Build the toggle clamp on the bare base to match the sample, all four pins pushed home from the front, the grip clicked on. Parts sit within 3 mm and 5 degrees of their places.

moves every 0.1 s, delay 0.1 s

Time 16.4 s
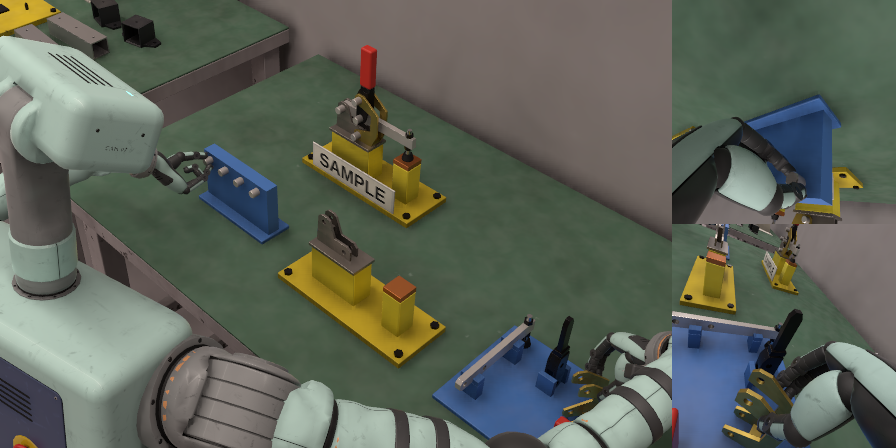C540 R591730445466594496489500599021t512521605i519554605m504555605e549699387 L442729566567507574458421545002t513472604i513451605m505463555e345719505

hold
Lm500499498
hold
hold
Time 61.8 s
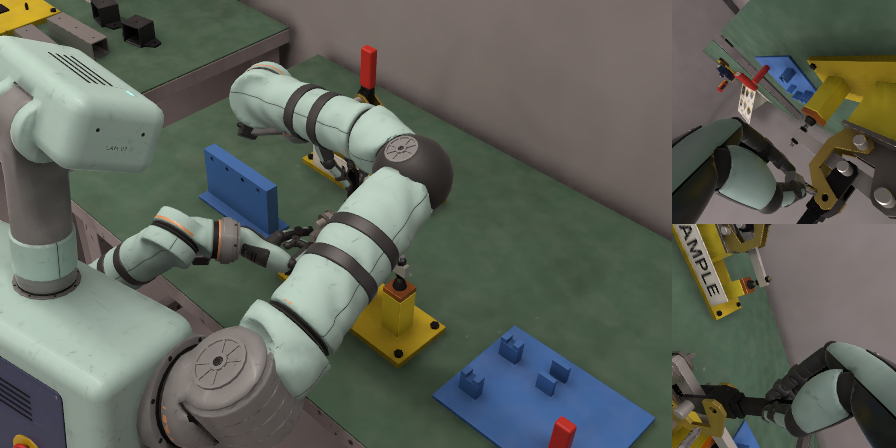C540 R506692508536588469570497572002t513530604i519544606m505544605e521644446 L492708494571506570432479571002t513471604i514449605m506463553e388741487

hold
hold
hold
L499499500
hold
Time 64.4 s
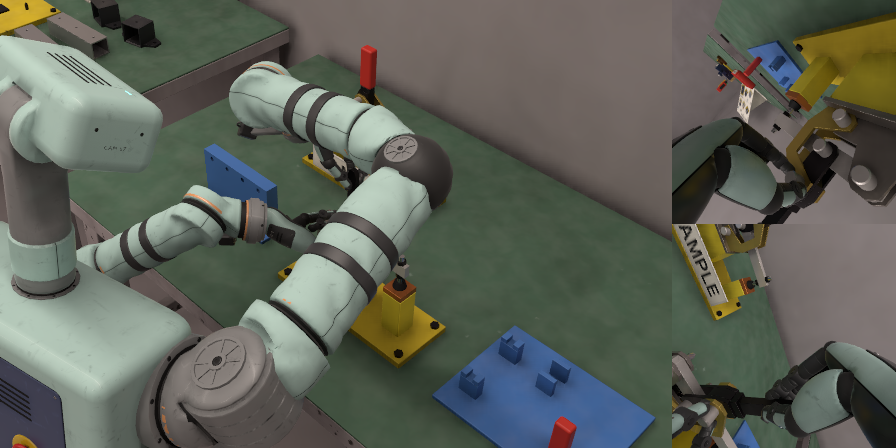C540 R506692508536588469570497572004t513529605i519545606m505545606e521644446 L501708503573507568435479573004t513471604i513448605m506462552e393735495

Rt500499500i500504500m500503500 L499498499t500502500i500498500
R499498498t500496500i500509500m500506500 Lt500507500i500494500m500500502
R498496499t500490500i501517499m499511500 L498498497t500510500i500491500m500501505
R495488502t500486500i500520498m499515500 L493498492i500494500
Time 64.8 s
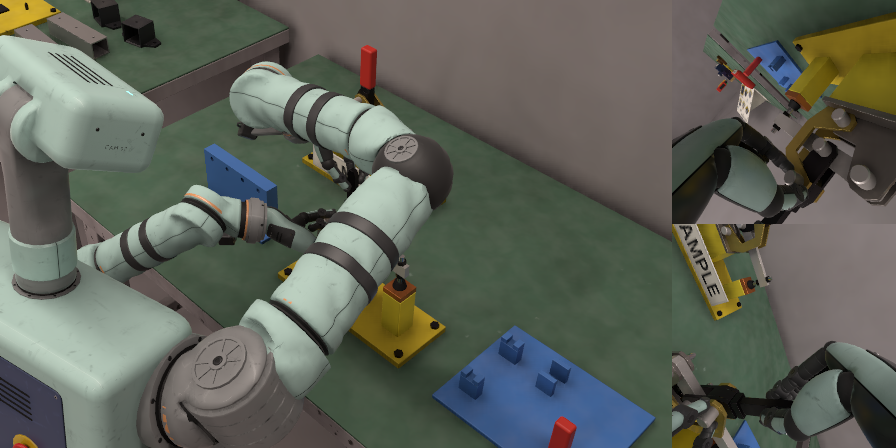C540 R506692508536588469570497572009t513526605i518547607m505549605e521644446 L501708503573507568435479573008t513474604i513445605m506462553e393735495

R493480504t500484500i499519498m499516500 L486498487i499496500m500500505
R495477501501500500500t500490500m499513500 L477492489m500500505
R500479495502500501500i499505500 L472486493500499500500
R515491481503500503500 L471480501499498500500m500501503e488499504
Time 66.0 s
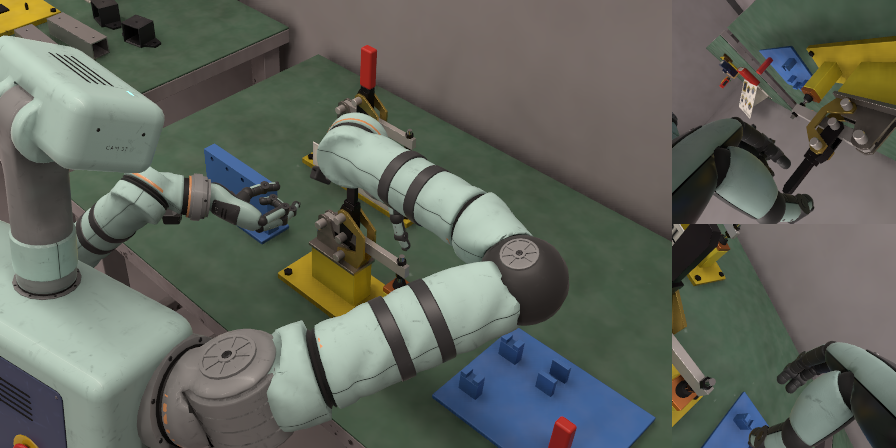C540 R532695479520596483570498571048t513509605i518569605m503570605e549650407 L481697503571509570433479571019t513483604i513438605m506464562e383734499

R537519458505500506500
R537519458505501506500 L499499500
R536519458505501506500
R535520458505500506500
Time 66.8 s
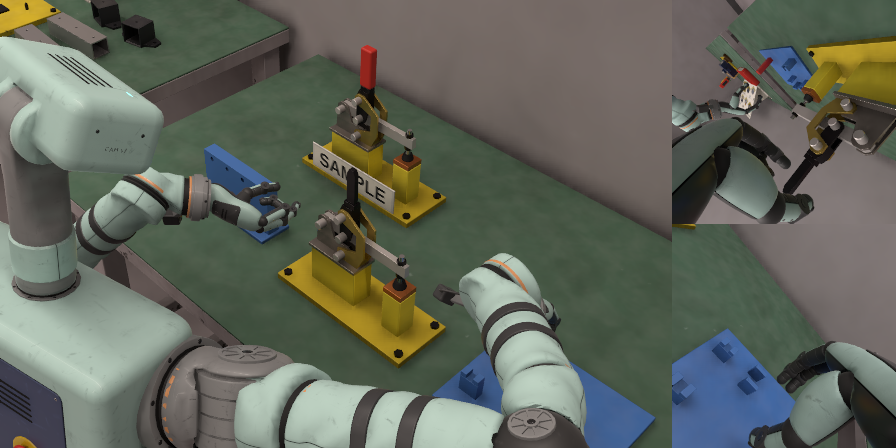C540 R565714442502600499571500570048t513509605i518569605m503570605e541649355 L481697503571508570433479571019t513483604i513438605m506464562e383734499

R525517472504500504500
R518513479503500503500
R511509486502500502500
R504504493
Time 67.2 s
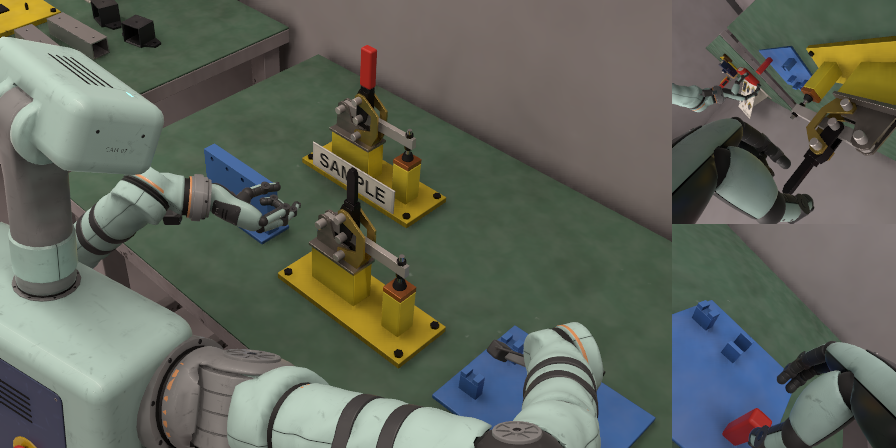C540 R576723430495600505571500570048t513509605i518569605m503570605e536646350 L482697503571509570433479571019t513483604i513438605m506464562e383734499

hold
hold
R499498500
hold
hold
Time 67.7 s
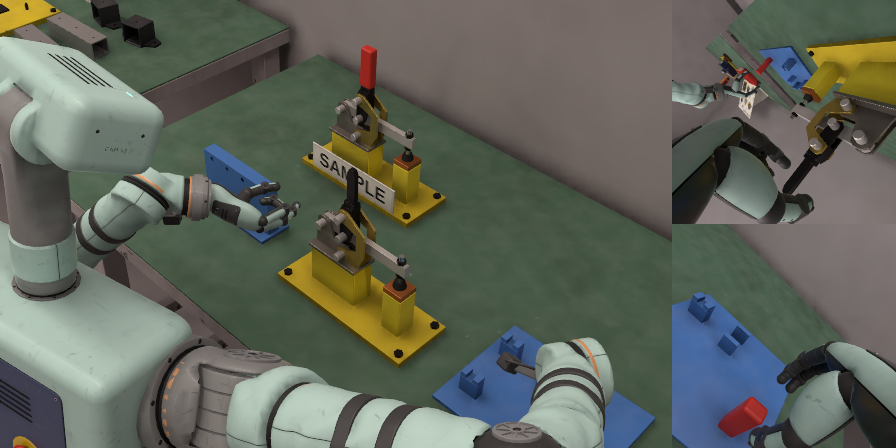C540 R578724428494600506571500570048t513509605i518569605m503570605e536646349 L481697503571509570433479571019t513483604i513438605m506464562e383734499

L498498500
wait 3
R498507501t500505500i500495500m500495500
R497516502501500500500
R497519502i500495500m500495500
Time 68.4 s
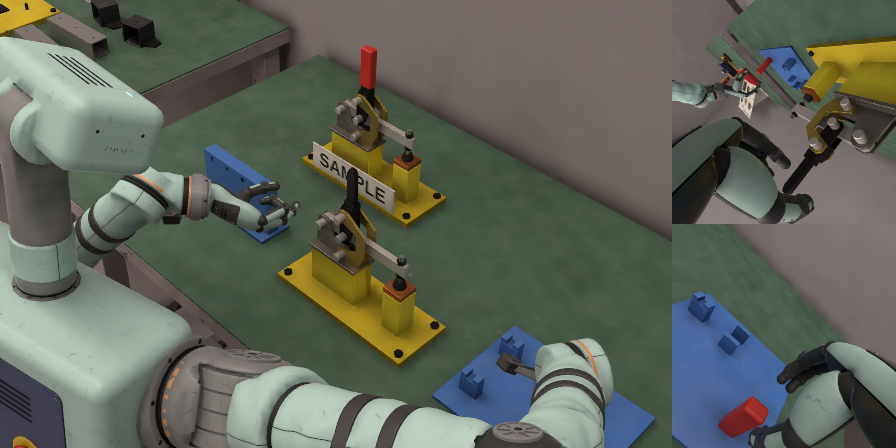C540 R578726428494600506571500570047t513510605i517569605m503569605e537647350 L481697503571509570433479571019t513483604i513438605m506464562e383734499

R498518501t500504500i500495500m500495500
R498515500t499504500i500495500m500495500
R497511501t499504500i500495500m500495500
R498505500t500504500i500495500m500495500
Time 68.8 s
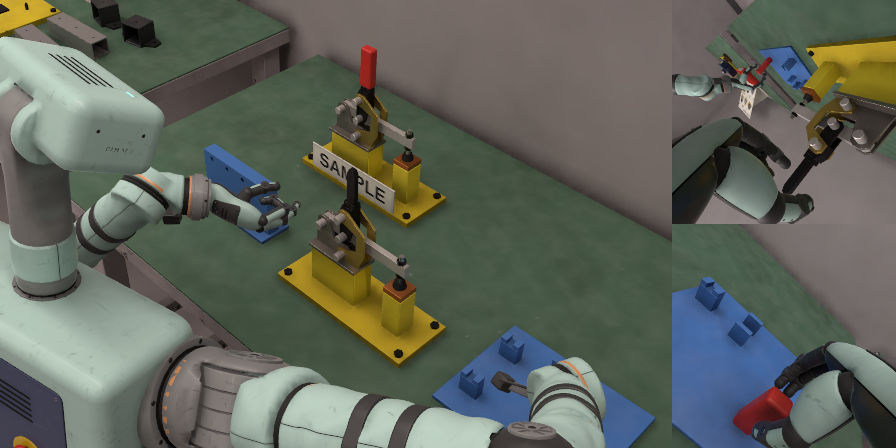C540 R577734429494600507571500570035t513515605i517562605m503562605e540650352 L481697503571509570433479571019t513483604i513438605m506464562e383734499

Rt500505500i500495500m500495500
Rt500505500i500495500m500495500
R498498500t500505500i500495500m500495500
Rt500505500i500495500m500495500
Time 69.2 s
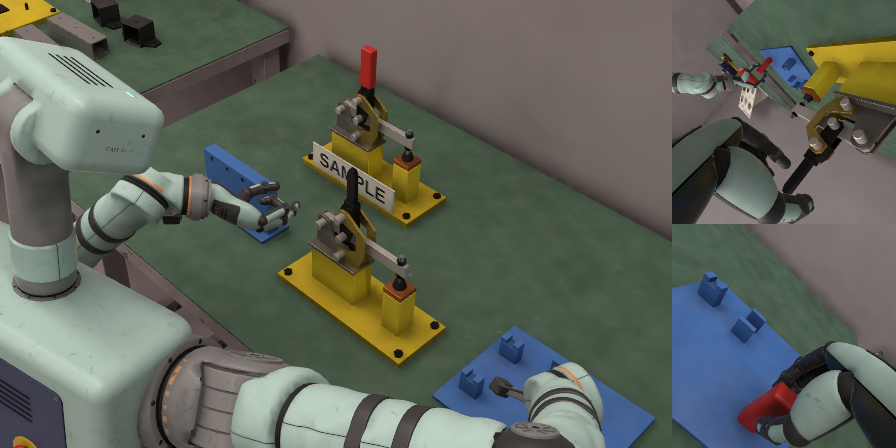C540 R577736429494600507571500570024t513520605i517556605m503556605e540650353 L481697503571509570433479571019t513483604i513438605m506464562e383734499

Rt500505500i500495500m500495500
Rt500505500i500495500m500495500
Rt500501500i500499500m500499500
Rt500508498i500496499m500498499
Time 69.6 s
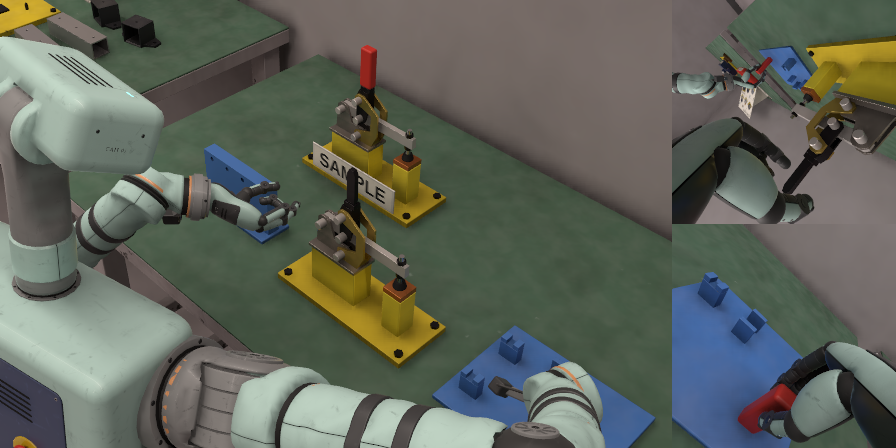C540 R577736429494600507571500570015t513524605i517552606m503552606e540650353 L481697503571509570433479571019t513483604i513438605m506464562e383734499

Rt501515495i500492497m500496498
Rt502519493i500489496m500494497
hold
Rt502518494i499487495m501492497
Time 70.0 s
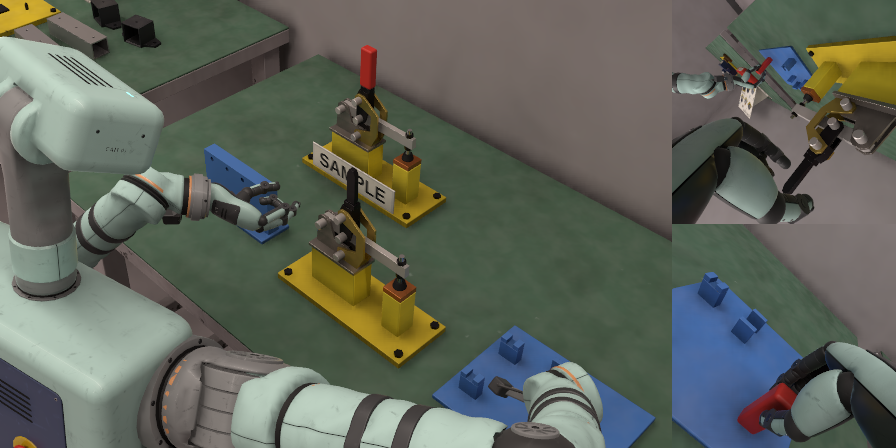C540 R577736429494600507571500570013t513525604i518551606m503551606e540651353 L481697503571509570433479571019t513483604i513438605m506464562e383734499

hold
hold
hold
hold
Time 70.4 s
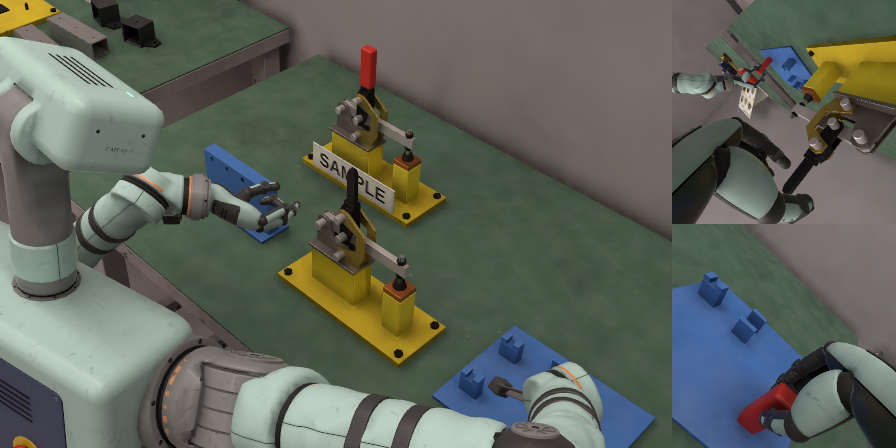C540 R577736429494600507571500570013t513525604i518551605m504551606e540651353 L481697503571509570433479571019t513483604i513438605m506464562e383734499

R499498500
hold
hold
Rt502518494
Ri499490497
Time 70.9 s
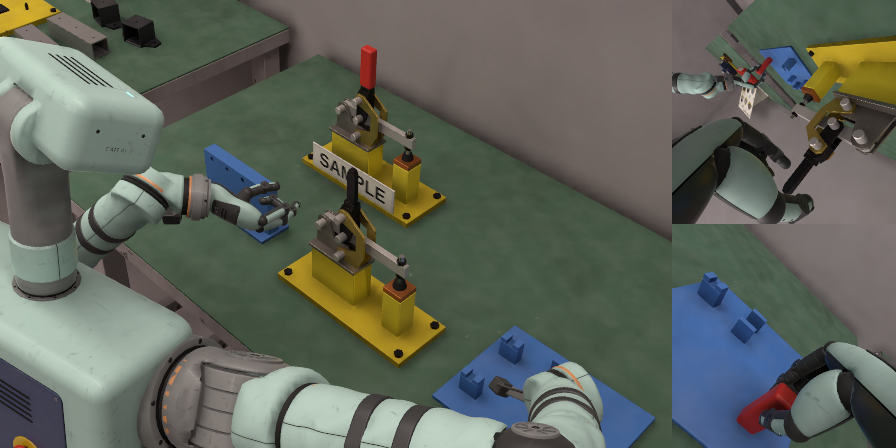C540 R577736429494600507571500570013t513525604i518550605m504551606e540651353 L481697503571509570433479571019t513483604i513438605m506464562e383734499

hold
hold
Rt501518494i500490496
hold
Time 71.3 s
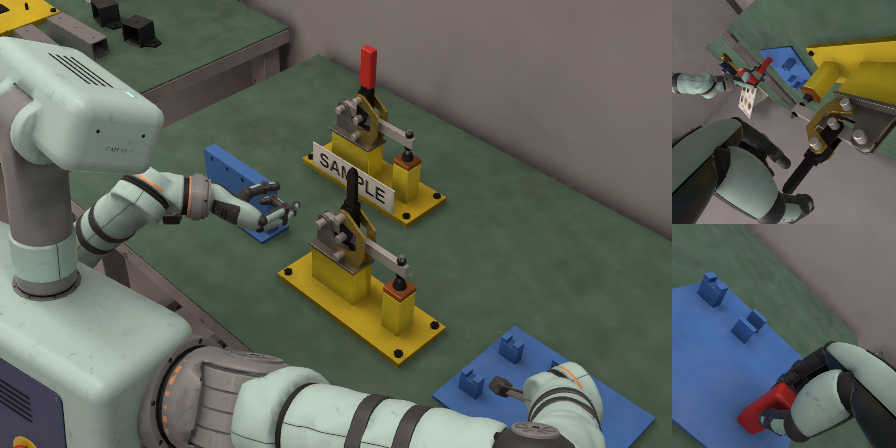C540 R577736429494600507571500570013t513525604i517551606m504551606e540651353 L481697503571509570433479571019t513483604i513438605m506464562e383734499

hold
hold
hold
R498488500
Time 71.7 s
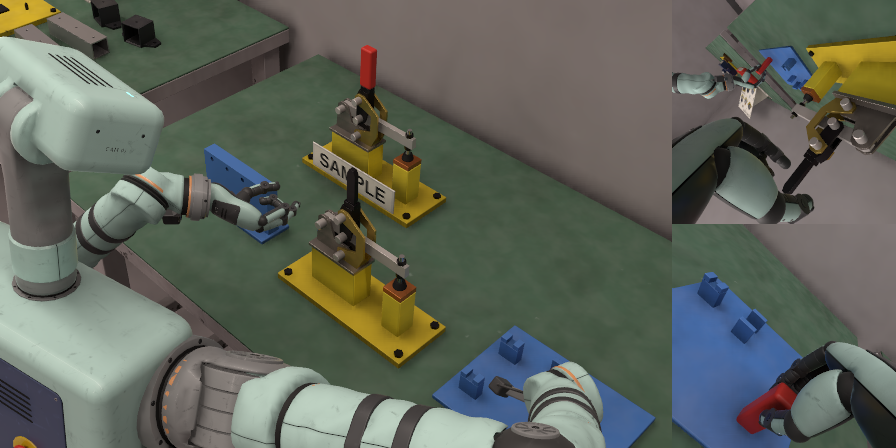C540 R577736429494600507571500570013t513525604i518551605m504551606e540651353 L481697503571509570433479571019t513483604i513438605m506464562e383734499

R497477502
R492470507
R485466514
R478465523
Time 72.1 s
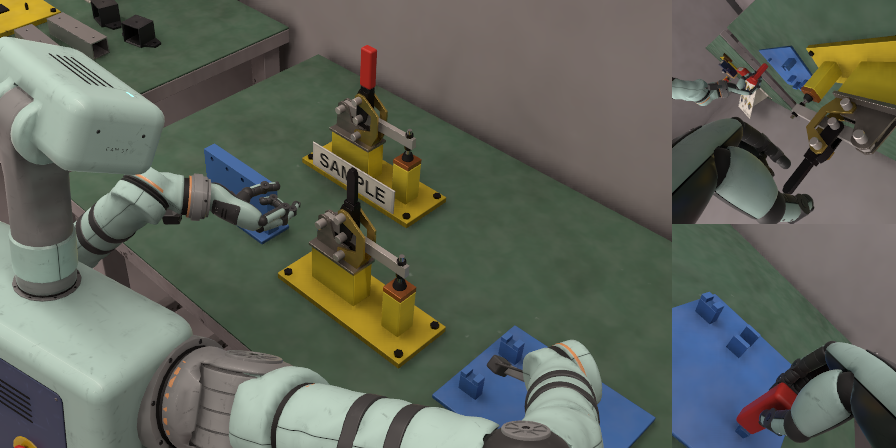C540 R575726431494600507571500570013t513525604i518551605m504551606e538648351 L481697503571509570433479571019t513483604i513438605m506464562e383734499

R472464530
R469464534
R467465536
R466467536
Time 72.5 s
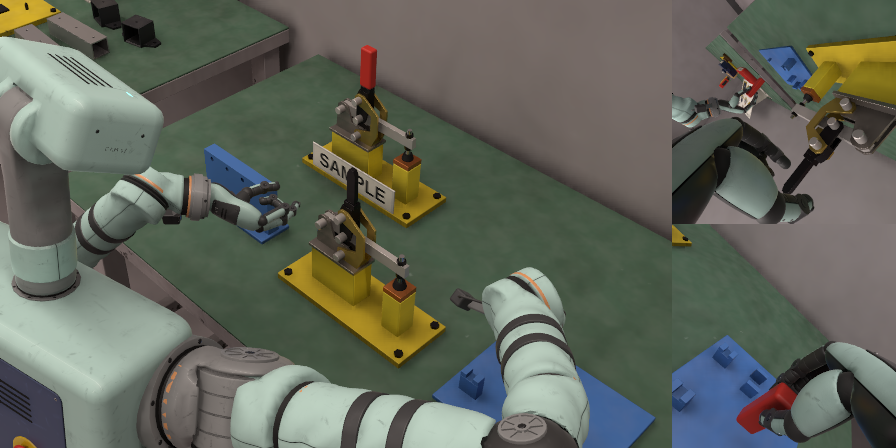C540 R563711445494600506571500570013t513525604i518551605m504551606e539648353 L481697503571509570433479571019t513483604i513438605m506464562e383734499

R466468536501501501500e517508530
R466468537e518508537
R465468538e517506543
R465470537e514503548
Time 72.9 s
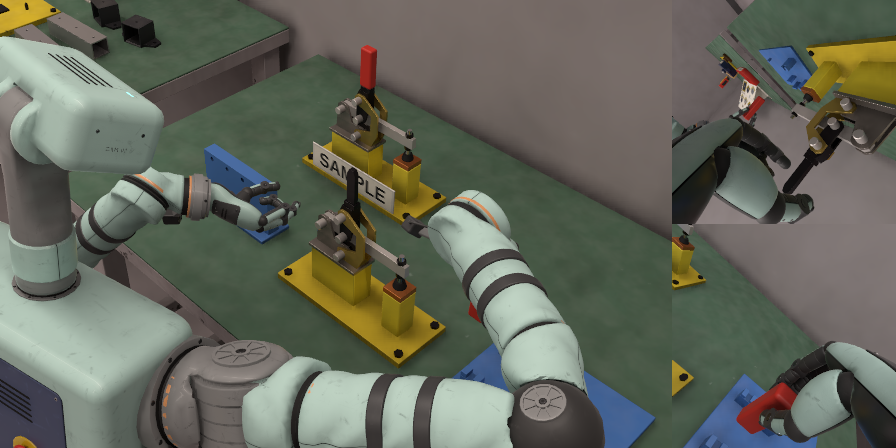C540 R548697461493600507572500569013t513525604i518551605m504551606e546651365 L481697503571509570433479571019t513483604i513438605m506464562e383734499

R465470538e510499552
R465470538
R465471538
R464471538
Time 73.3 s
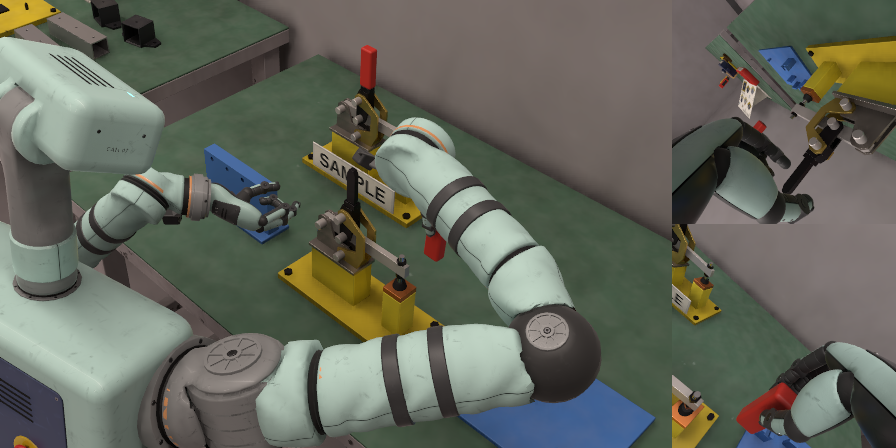C540 R533685478493600507572500569013t513525604i518551605m504551606e551651388 L481697503571509570433479571019t513483604i513438605m506464562e383734499

R464472538
R464473538
R465475537501500500500
R469478532
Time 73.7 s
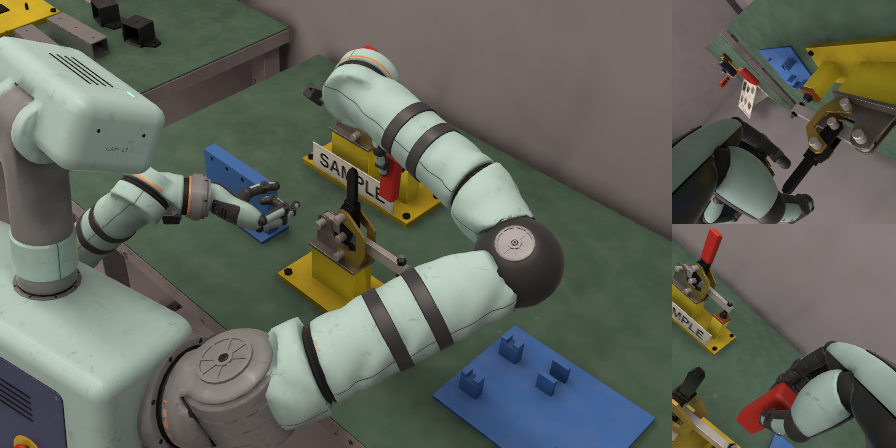C540 R518673495493600507572500569013t513525604i518551605m504551606e545644411 L481697503571509570432479571019t513483604i513438605m506464562e383734499

R474484527
R482494519
R489502510
R495502503
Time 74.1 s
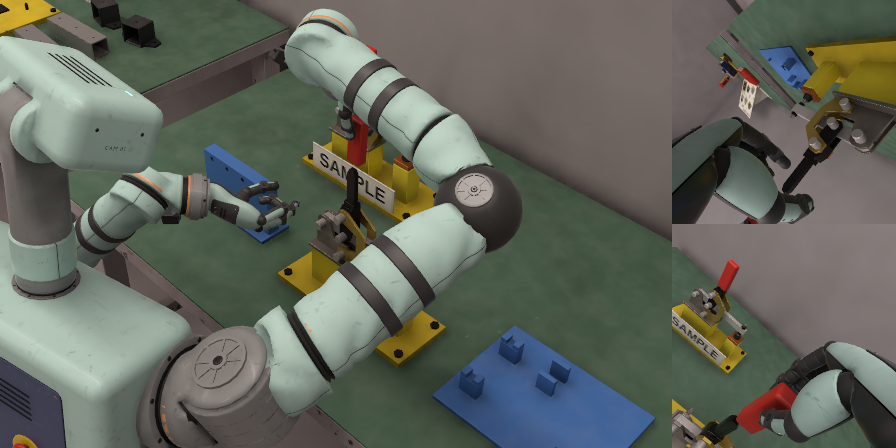C540 R508669506493600507572500569013t513525604i518551605m504551606e537639426 L481697503571509570433479571019t513483604i513438605m506464562e383734499

hold
R500499499
hold
hold
hold
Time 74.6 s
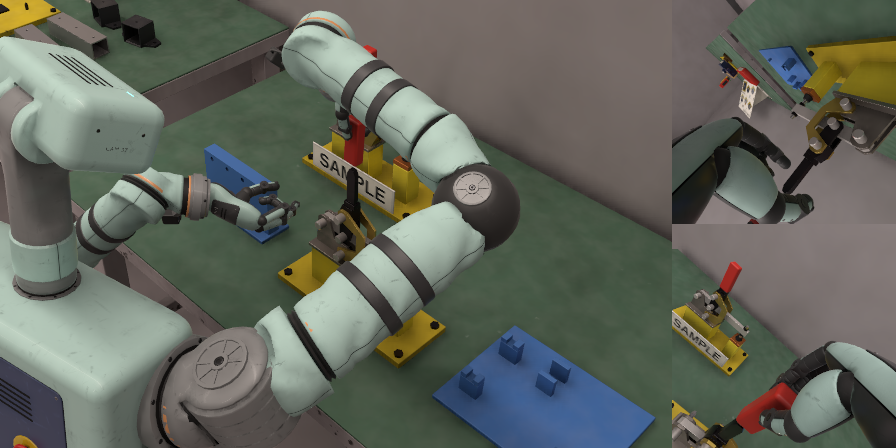C540 R507670507493599507572500569013t513525604i518551605m504551606e536639427 L481697503571509570433479571019t513483604i513438605m506464562e383734499

R498502499501500498500
R497505499501501497500
R497507500500501497500
R498508500
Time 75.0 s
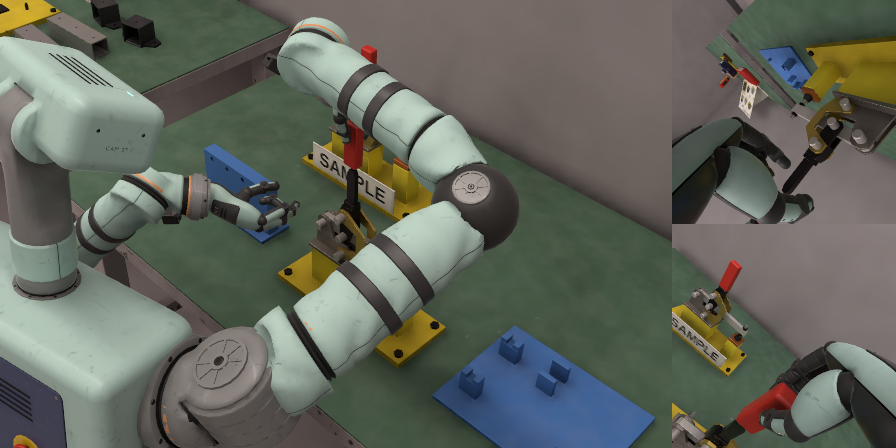C540 R507671507496600508572497569013t513525604i518551605m504551606e536640427 L481697503571509570433479571019t513483604i513438605m506464562e383734499

R499510499500500499500
R500512498
R500518498
R499523498
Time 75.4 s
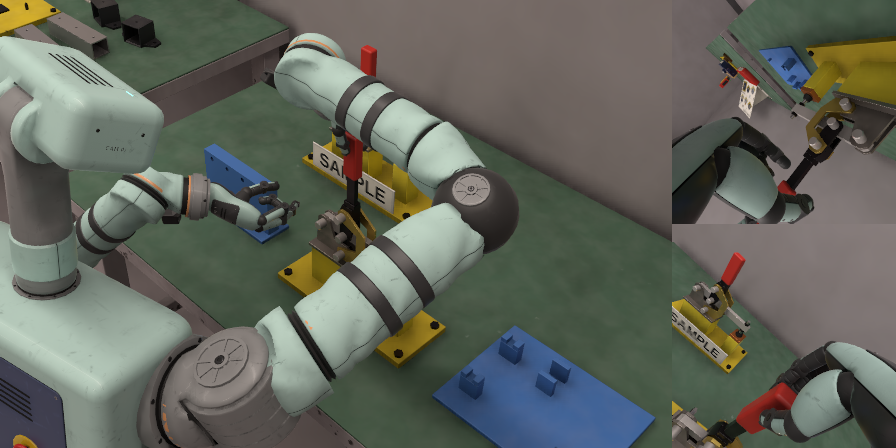C540 R507677507497600508573496569013t513525604i518551605m504551606e537641428 L481697503571509570433479571019t513483604i513438605m506464562e383734499

R499522499
R499518499
R499510499
hold
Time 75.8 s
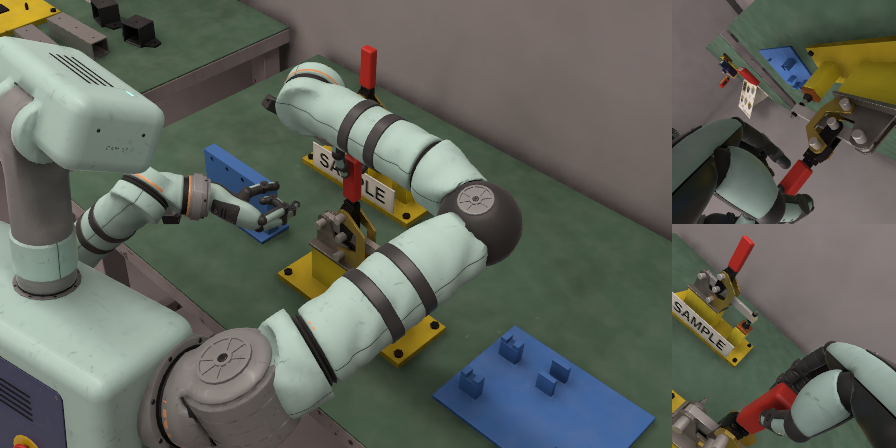C540 R507687507497600508573496569013t513525604i518551605m504551606e538646429 L481697503571509570433479571019t513483604i513438605m506464562e383734499

hold
hold
R500501499500499500500
R500505499501498499500
R500506499
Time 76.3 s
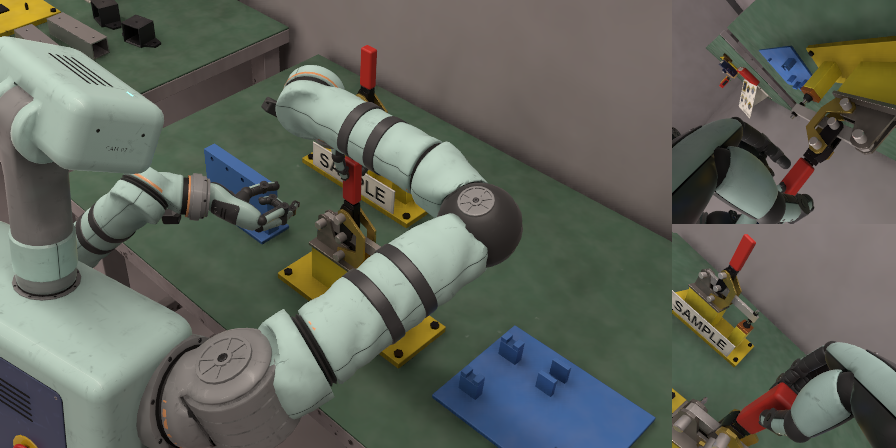C540 R507687507497600508572496569013t513525604i518551605m504551606e538647429 L481697503571509570433479571019t513483604i513438605m506464562e383734499

R500507499
R500509499
R500510500
hold
